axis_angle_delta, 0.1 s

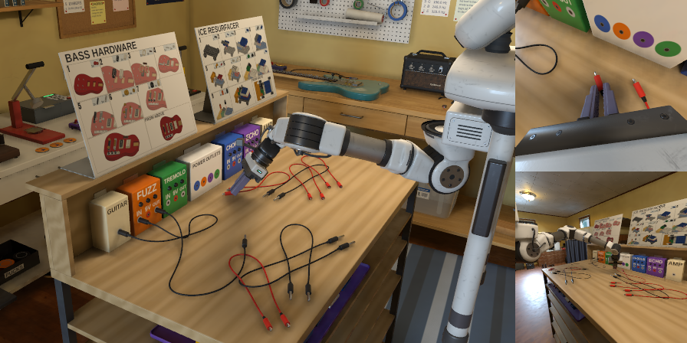R 847 -4 885, 47 40 -79, 65 -76 0, 10. Base. Camera 67 1304 1600, 43 -81 -39, -87 -48 3

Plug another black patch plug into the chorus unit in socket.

position: 0.9 1.2 -1.2; rotation: 0.00 0.00 1.00 1.0; gripper: 0.0
base: 0.0 0.0 0.0
